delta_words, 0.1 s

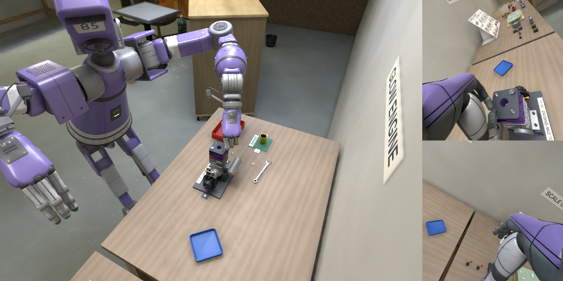R -311 411 299, 0 100 0, 79 0 -61, 96, tips 15 -12 123, 21 106 124, 4 106 125, -13 107 122. L 53 638 664, 0 100 1, -1 -1 100, 0, tips 18 -36 106, 18 -56 108, 7 -43 66, -10 -41 58. Base. Camera 796, 0 68 74, 100 1 0

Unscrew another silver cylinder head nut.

R right 0 L left 1 down 1 away 1 ccw 20t501493496i502509495m500499497r500499499 B500500500
